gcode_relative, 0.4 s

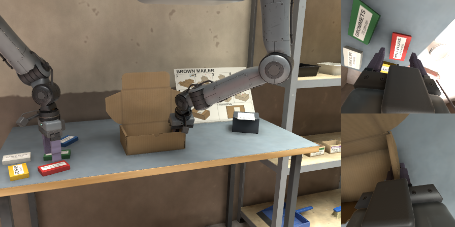R 405 -110 23, 48 0 -88, -1 -100 -1, 14. L 273 383 60, 0 0 -100, -94 -35 -1, 71. Base. Camera -779 305 467, 92 -30 -26, -31 -95 0

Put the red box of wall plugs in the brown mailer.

T1 G91 G1 X5.6 Y1.5 Z-0.8 A0.0 B-0.1 C0.0 S29.9
T2 G91 G1 X0.0 Y0.0 Z0.0 A0.0 B0.0 C0.0 S70.4
